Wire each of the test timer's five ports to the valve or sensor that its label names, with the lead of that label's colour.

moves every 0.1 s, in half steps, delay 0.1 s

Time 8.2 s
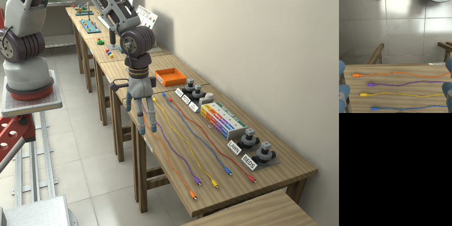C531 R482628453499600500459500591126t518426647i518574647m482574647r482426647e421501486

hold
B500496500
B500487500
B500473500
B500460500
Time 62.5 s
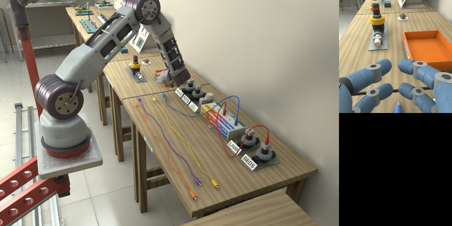C531 R495662611467541585594501535008t518488646i518512646m482512646r482488646e479556525

R507548477501510498500t500499501i500501501m500501501r500499501
R507562475498510499500
R506566479498508499500
R505564482500506500500
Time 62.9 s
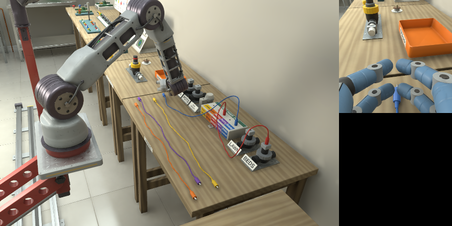C531 R497673607474541587596501529005t518489646i518510646m482510646r482490646e482561525

R504550491500504500500
R501536496
R498520506
R497510514t500502500i500498500m500498500r500502500
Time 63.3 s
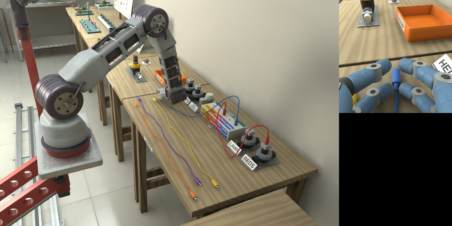C531 R498683605476541588596501526008t518488647i518512647m482512647r482488647e486568527

R496502516t500506500i500495500m500495500r500505500
R498500512
R497500507t500506500i500494500m500498500r500502500
R498500506t500504498i500495497m500494497r500506497
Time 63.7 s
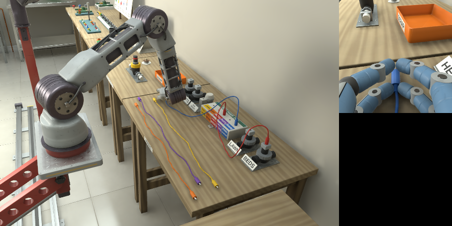C531 R497683608476541588596500526000t518493647i518508647m482510647r482490647e486570529

Rt500514492i500479488m500477488r500522488
Rt500518489i500473483m500471483r500529483
Rt500529480i500460470m500458469r500542469
Rt500534475i500455461m500452459r500548459
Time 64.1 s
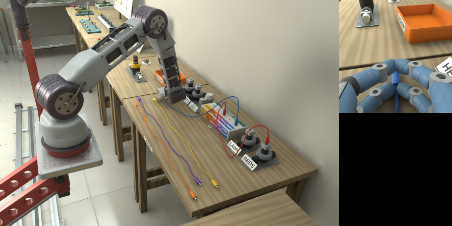C531 R497683608476541588596500526000t518496646i518505645m482509646r482491646e485570530

Rt500533475i500455461
hold
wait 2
R503474499
R508444497499498497500
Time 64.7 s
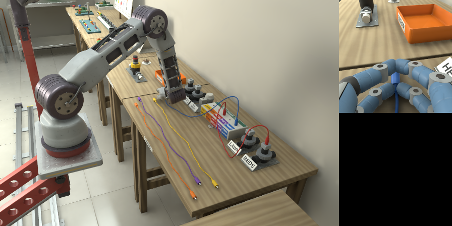C531 R497683608476541588596501526000t518496645i518505645m482508646r482491646e485570530

R519416495487488495500
R528406494473476492500
R531410492465468486500
R527428496460466481500
